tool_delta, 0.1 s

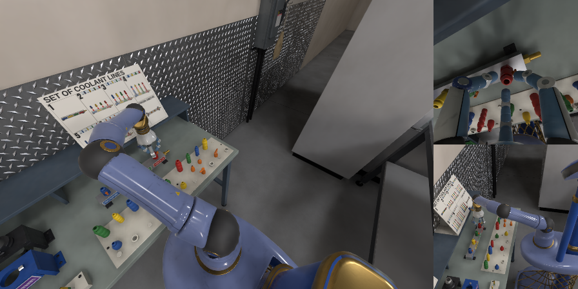R -337 646 539, -1 100 -1, 100 1 -6, 33, tips 0 -24 146, 21 12 147, -21 12 146. Base. Camera 730, 0 74 67, 100 0 0

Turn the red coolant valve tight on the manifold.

R500500499500500445501t500500500i500500500m499500500 B500500500
